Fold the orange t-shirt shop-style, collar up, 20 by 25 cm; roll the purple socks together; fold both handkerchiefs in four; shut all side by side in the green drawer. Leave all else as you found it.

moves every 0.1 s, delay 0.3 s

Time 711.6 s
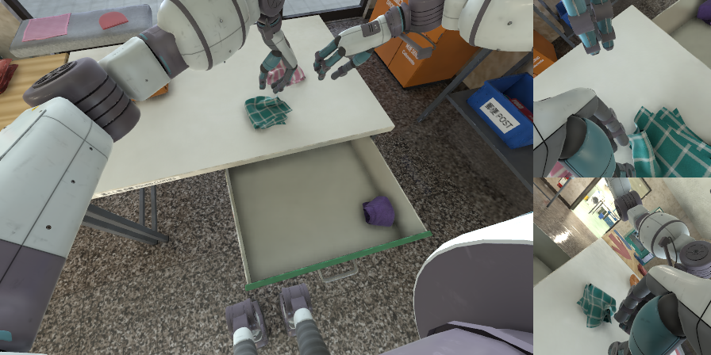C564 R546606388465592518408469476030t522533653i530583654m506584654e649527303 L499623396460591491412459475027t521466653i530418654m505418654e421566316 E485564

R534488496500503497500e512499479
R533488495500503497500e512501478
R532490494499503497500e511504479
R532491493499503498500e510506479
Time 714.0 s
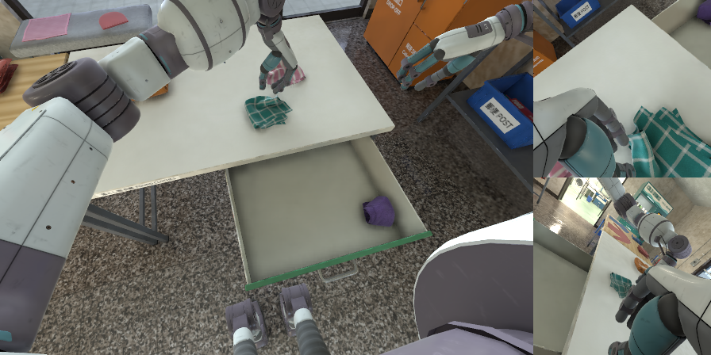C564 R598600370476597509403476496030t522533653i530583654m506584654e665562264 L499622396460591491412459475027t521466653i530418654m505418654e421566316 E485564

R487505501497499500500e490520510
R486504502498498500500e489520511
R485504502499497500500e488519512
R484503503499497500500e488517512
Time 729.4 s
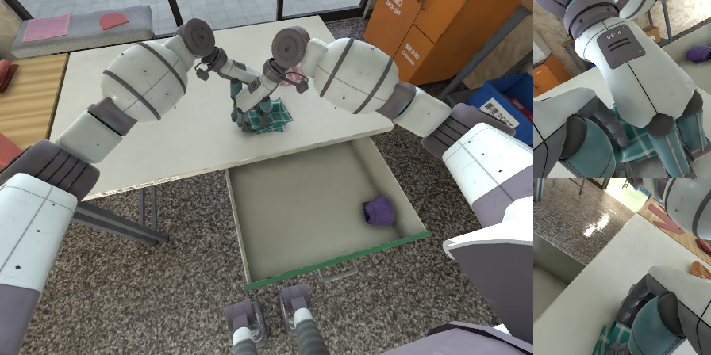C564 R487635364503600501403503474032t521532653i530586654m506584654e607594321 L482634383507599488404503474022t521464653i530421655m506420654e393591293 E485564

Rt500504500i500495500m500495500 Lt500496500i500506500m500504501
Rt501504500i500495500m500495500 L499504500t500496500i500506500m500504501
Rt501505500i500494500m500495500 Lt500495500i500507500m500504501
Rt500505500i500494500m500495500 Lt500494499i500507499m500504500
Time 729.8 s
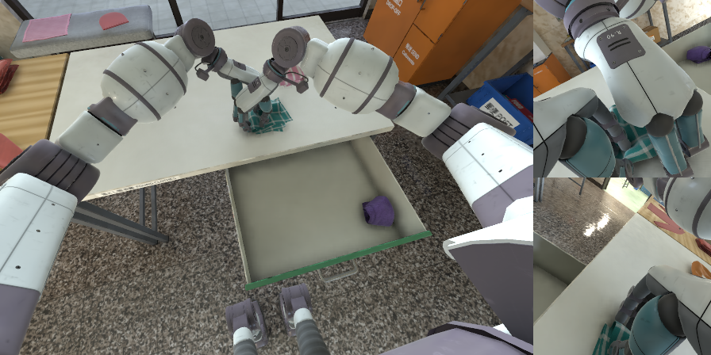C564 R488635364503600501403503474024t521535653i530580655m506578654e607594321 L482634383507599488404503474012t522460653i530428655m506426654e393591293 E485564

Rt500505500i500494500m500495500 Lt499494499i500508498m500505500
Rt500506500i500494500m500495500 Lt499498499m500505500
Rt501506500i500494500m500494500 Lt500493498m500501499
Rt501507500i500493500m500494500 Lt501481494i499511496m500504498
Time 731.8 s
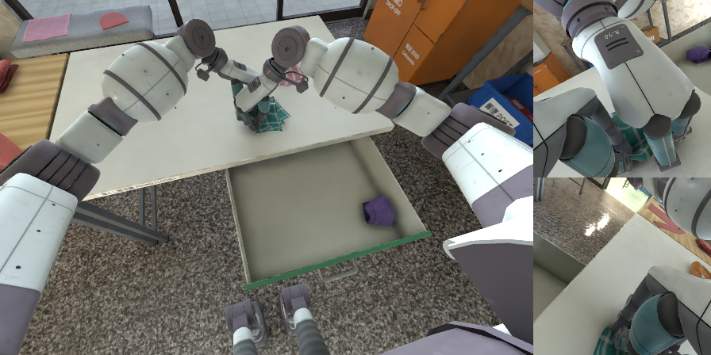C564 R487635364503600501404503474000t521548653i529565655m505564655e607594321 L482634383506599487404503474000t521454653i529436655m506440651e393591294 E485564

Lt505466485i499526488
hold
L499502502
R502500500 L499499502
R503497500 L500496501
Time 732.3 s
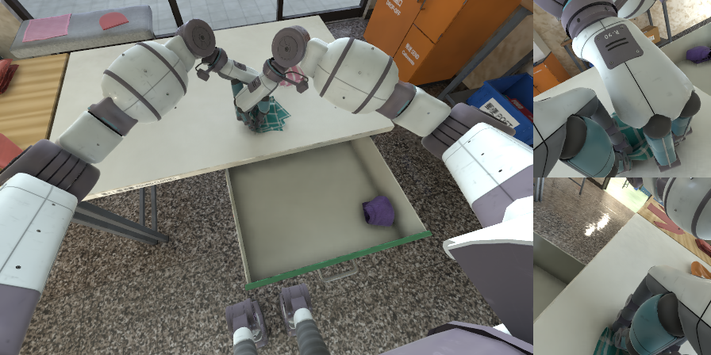C564 R487635364503600501404503474000t521550653i529566656m505564655e607594321 L482634383506599488404503474000t521453653i530436655m506440651e393591294 E485564

R503492500 L501491502i497526488
R503488500 L502488502
R503486500 L501486501
R503487499 L501486501
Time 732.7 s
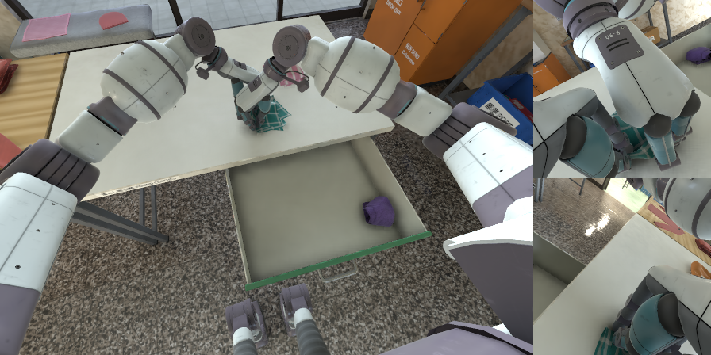C564 R488634364503600501404503474000t521550653i529567656m505565655e607594321 L483633383506599487404503474000t521452653i531435656m506440651e393590293 E485564

R502487499 L501486502e498492504
R502487499e503492504 L501487502e498492504
R503487500 L501487502e498493503
R503487500 L501487502e500494503
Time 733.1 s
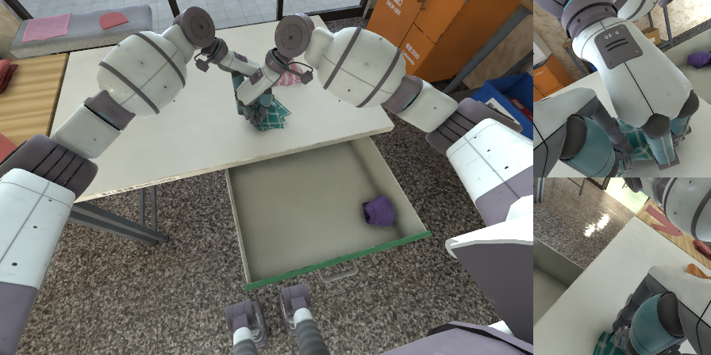C564 R489628364503600501404504474000t521550653i529567656m505565655e608591322 L484627383506599487404503474000t521452653i531435656m506440651e393588295 E485564

R503490499 L501489502e500495502
R502493500 L500492502e499496501
hold
L499499501
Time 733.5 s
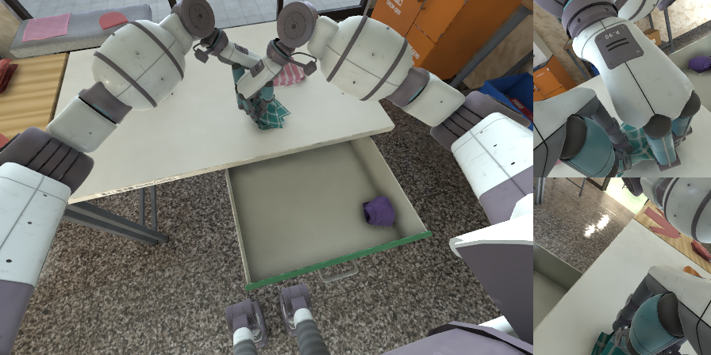C564 R490623365503600501404504474000t521550653i529567656m505565655e609588323 L485622383506599487404503474000t521452653i531435656m506440651e393585296 E485564

hold
hold
R503497499 L501497501
R505493499 L503494501
R507490500500500501500 L505490501
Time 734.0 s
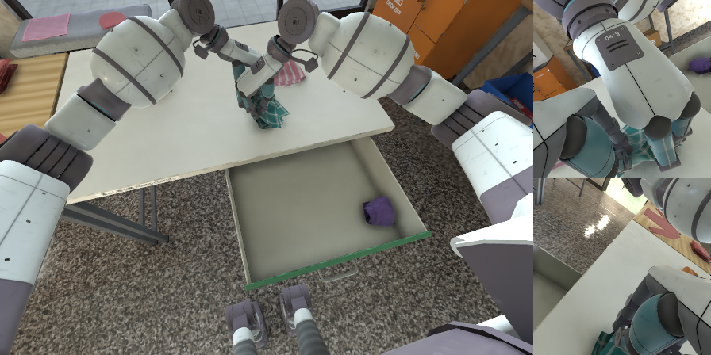C564 R490622365503600501404504474000t521550653i529567656m505565655e609588323 L485620383506599487404503474000t521452653i531435656m506440651e393584297 E485564

R508489500 L507489501500500501500
R509488500499500501500 L508487502
R510487501499500501500 L509487502500500501500
R510487501 L509486501500500502500
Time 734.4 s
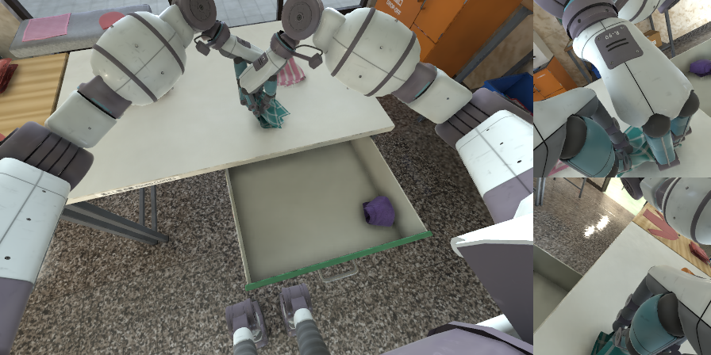C564 R492619365503600501404503474000t521550653i529567656m505565655e610587323 L487618383506599487404503474000t521452653i531435656m506440651e393583298 E485564

R509486500500500501500 L508487500
R509486499 L507486500
R508486498 L507486500
R507486497 L506485499
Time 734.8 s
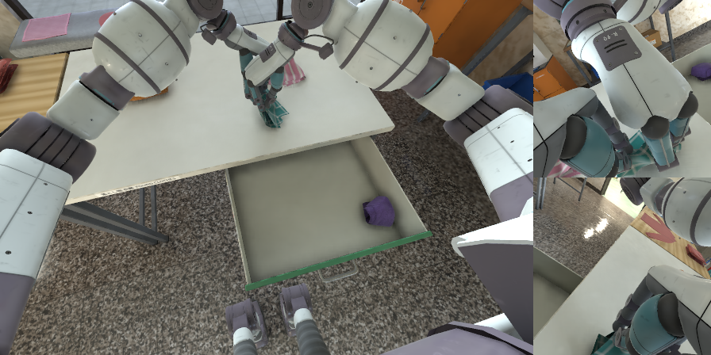C564 R496613365501600500404501474000t521550653i529567656m505565655e613584322 L491612384504599487403501474000t521452653i530435656m506440651e396581300 E485564

R507486497 L506485498499500501500
R506486497 L505485497
R506486497 L505485497500500500500e500490504
R506486496 L505485497
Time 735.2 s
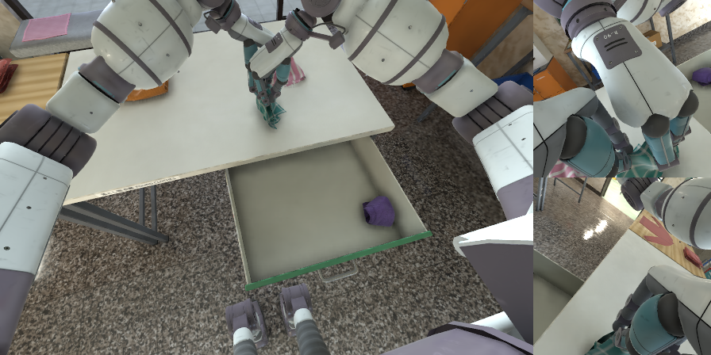C564 R499607365501600501404501474000t521550653i529567656m505565655e616582322 L494606383504599487404500474000t521452653i530435656m506440651e397578302 E485564

R506485496 L505485498
R506487496 L505487498
R505489497 L504488498
R504491498 L503490498
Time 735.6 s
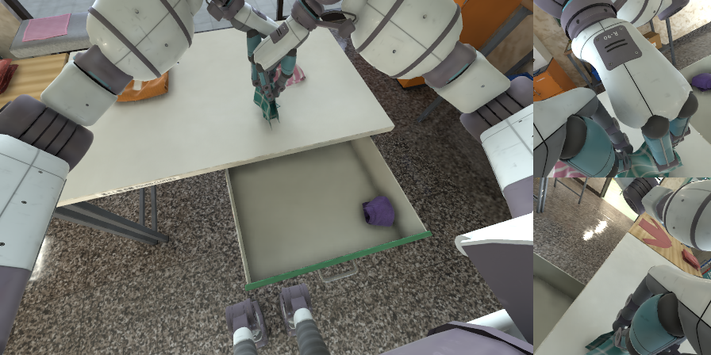C564 R502602364501600501404501474000t521550653i529567656m505565655e618579322 L497600382504599487403500474000t521452653i530435656m506440651e398575304 E485564

R502493498 L501492499
R501496499 L500495500
hold
hold
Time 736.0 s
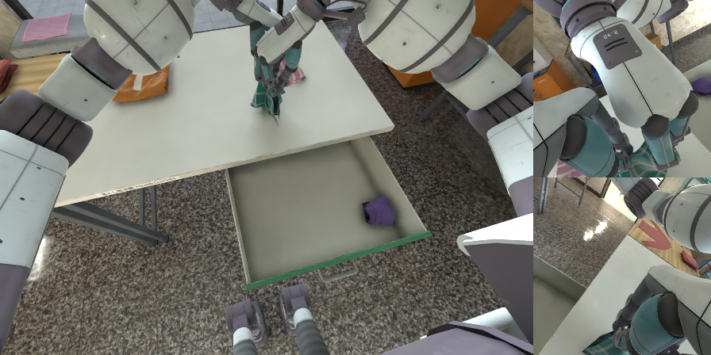C564 R504597363501600501404501474000t521550653i529567656m505565655e620577322 L499596381504599487403500474000t521452653i530435656m506440651e398573305 E485564

hold
hold
hold
hold
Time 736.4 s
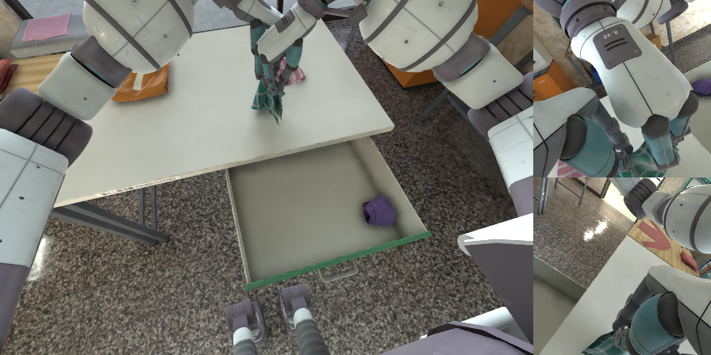C564 R504596362501600501404501474000t521550653i529567656m505565655e620577322 L499595380504599487404500474000t521452653i530435656m506440651e398572305 E485564

hold
R500499499 L499498501
R500494499e499499498 L499492501e505501499
R500485500500500501500e496496497 L499483501501500500500e510499498
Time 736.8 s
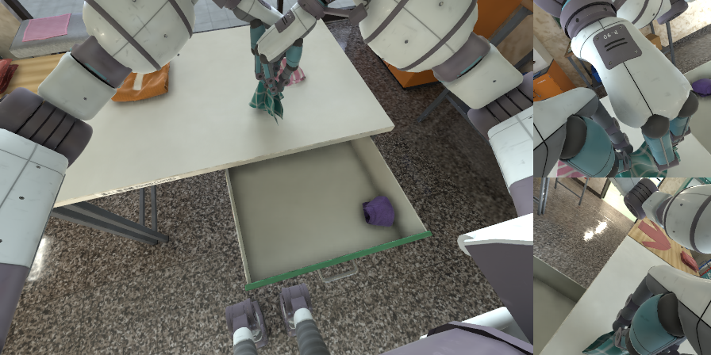C564 R504596362501600501404501474000t521550653i529567656m505565655e620577322 L499595380504599487403500474000t521452653i530435656m506440651e398572306 E485564

R500477500e494490496 L499475501e512492497
R500472500501500500500e493485497 L499471500e512486497
R500471500e494482497 L499470501501500501500e512482497
R500474500e495481496 L499473501e510481496
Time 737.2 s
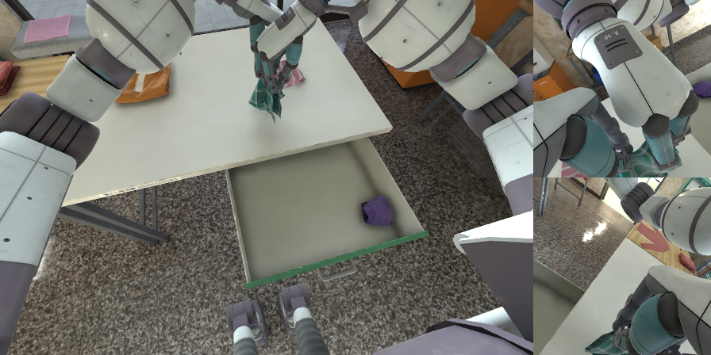C564 R504595363500600501404500473000t521550653i529567656m505565655e619580322 L499594382504599487403500474000t521452653i530435656m506440651e400576306 E485564

R500477500500501500500e496481495 L500476501e509479495
R500478500e497480494 L500478501e508479494
R500480499e497480494 L499478500e508479493
R500481499e497480493 L499480500e508479493
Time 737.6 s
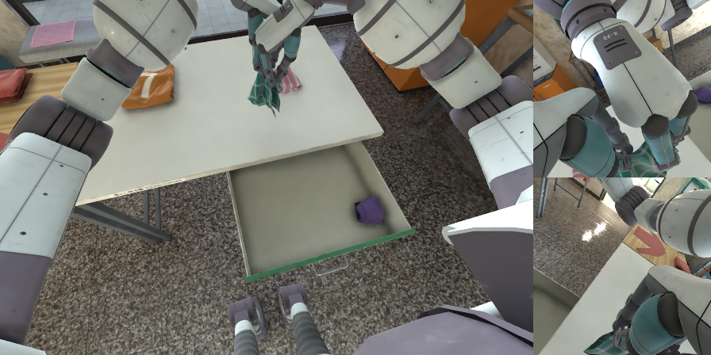C564 R502594368500600502404500474000t521550653i529567656m505565655e615583326 L497592386503599488403500474000t521452653i530435656m506440651e404580309 E485564

R500481499e496480493 L499480500e510479492
R500481499e495480492 L499480501e511478491
R500483500500500500500e495480491 L500482501e512479490
R500488499e494483489 L500488500e514482489
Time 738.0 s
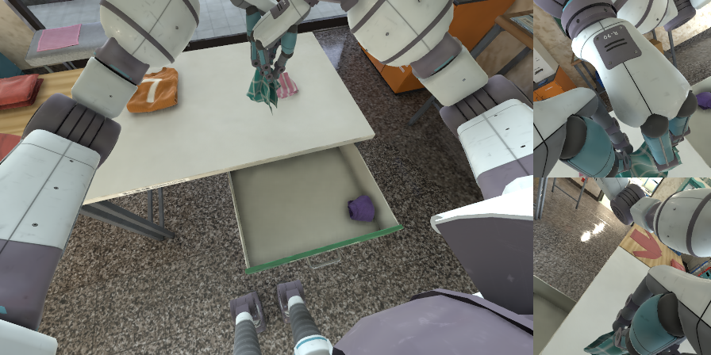C564 R501595374500600502403500474000t521550653i529567656m505565655e612585329 L496594392503599488403500474000t521452653i530435656m506440651e406582312 E485564

R500497499499500499500e494487487 L500496500499500500500e516486486
R500505499498500499500e494496490 L499504500e514496490
R500508499e496503495 L499508500499500500500
R500509499
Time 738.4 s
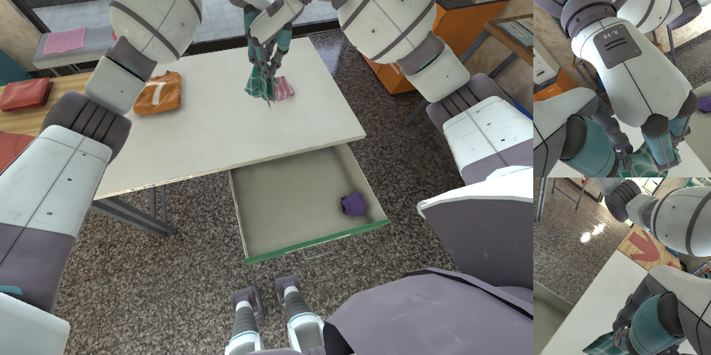C564 R498599382500600502403500474000t521550653i529567656m505565655e607588334 L494598400503599488403500474000t521452653i530435656m506440651e409584317 E485564

hold
hold
hold
hold
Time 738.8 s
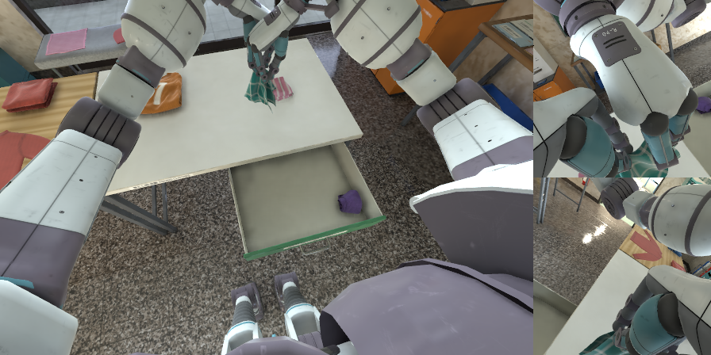C564 R498604384500600500404500474000t521550653i529567656m505565655e605590334 L493604402504599486403500474000t521452653i530435656m506440651e412587316 E485564

hold
hold
hold
hold
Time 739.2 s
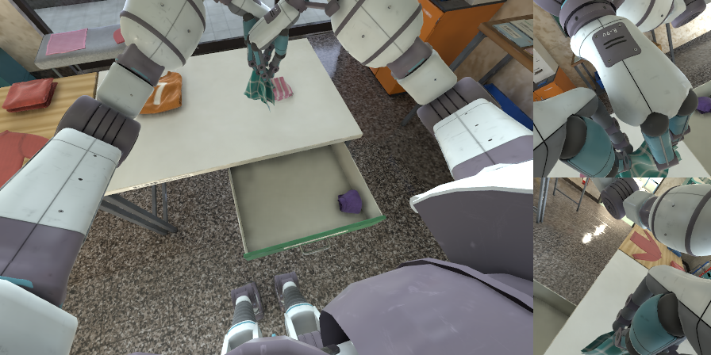C564 R498603385500600500404500474000t521550653i529567656m505565655e605590334 L493603403503599486403500474000t521452653i530435656m506440651e412586317 E485564

hold
hold
hold
hold
